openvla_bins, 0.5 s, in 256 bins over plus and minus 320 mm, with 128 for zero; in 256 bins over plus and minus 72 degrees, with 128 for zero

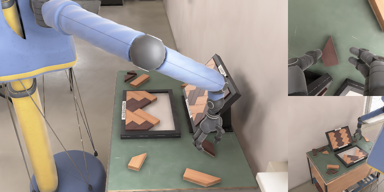R 317 238 1474, 0 81 59, -91 24 -33, 74, tips 0 -50 177, 15 45 176, -15 46 177. Base. Camera 1094, 0 -83 -55

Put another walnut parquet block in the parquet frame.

134 121 138 125 133 131 84 128 132 122 128 126 125 128 125 124 128 128 128
